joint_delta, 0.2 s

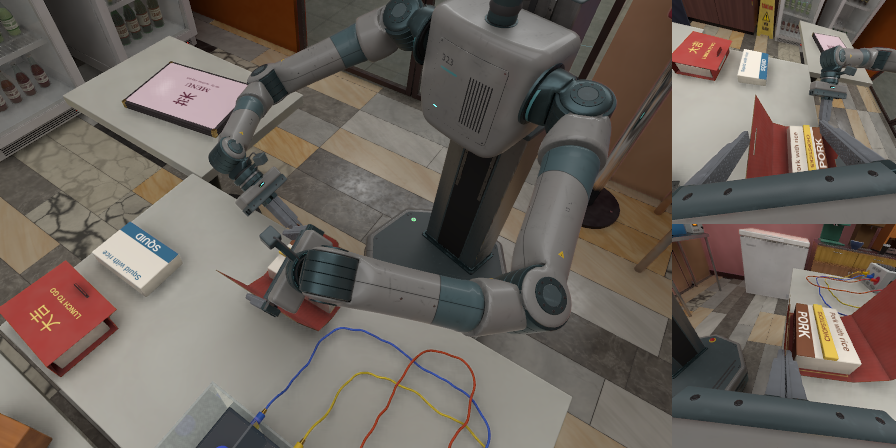R joints 50 42 -55 97 -68 71 -67, 552 -91 30, -21 80 -56, 96 26 1, 0. L joints 78 28 -59 76 -76 81 -17, 715 47 203, -1 -68 -73, -89 -33 32, 128. Torso joints 633. Base. Camera 923 478 922, -40 -47 -79, -76 65 0

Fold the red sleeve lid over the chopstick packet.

R497502501503497492504499 L489538515631514483561500 B500500500
